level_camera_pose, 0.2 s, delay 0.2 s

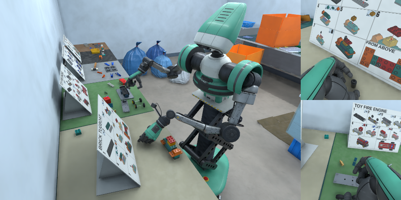R -116 605 1151, 3 90 -43, -100 2 -2, 30, tips 16 15 107, 16 78 108, 6 44 74, -10 40 66, -21 39 59. L -52 739 804, -56 78 28, 44 0 90, 20, tips 15 -22 125, 15 -72 125, 6 -43 74, -10 -40 66, -22 -39 60. Base. Camera 754, 0 51 86, 100 0 0
R471651538503590457400502498030t500500500i500500500m500500500r500500500l500500500 L487685451444578528544500590020t500500500i500500500m500500500r500500500l500500500 B500500500

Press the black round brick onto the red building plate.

L487685451445579527544500590021t499500500
